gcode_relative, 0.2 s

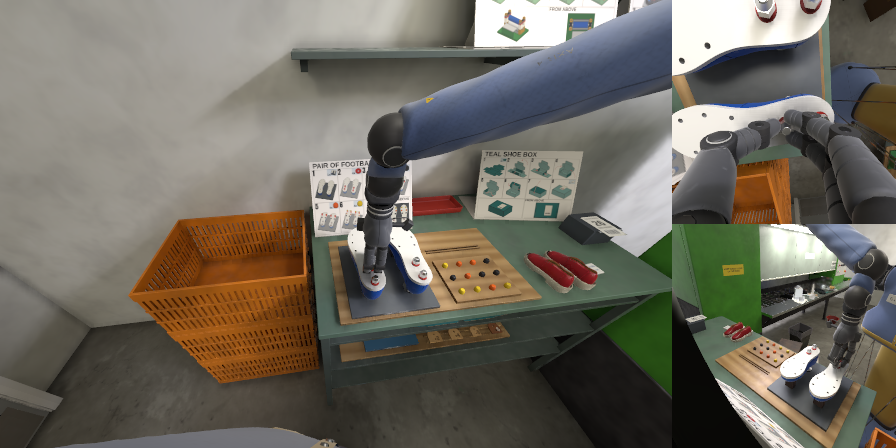R 566 91 147, 0 0 -100, -96 -28 0, 4, tips 0 -16 176, 15 9 177, -15 13 178. Base. Camera 136 29 638, 72 29 -64, 37 -93 0

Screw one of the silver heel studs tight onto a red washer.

G91 G1 X-0.3 Y-0.3 Z-0.8 A0.0 B0.1 C-21.0 S0.0
